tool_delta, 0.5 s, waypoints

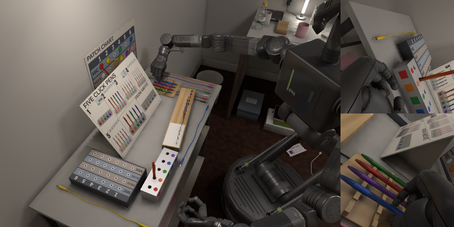R -56 889 1190, -9 98 -20, -37 -22 -90, 4, tips 15 33 124, 15 61 125, 7 44 74, -10 41 65, -21 39 59. L 57 853 431, -36 2 93, 87 -36 35, 4, tips 17 -33 107, 18 -61 108, 6 -43 75, -10 -40 66, -21 -39 60. Base. Camera 1695, 0 70 71, 100 0 0

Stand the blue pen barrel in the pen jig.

R500500501499500500496t500505499i501494500m500500500r500500500l501500499 L500500500500500500501t500500500i499500500m500499500r500500500l501500500 B500500500
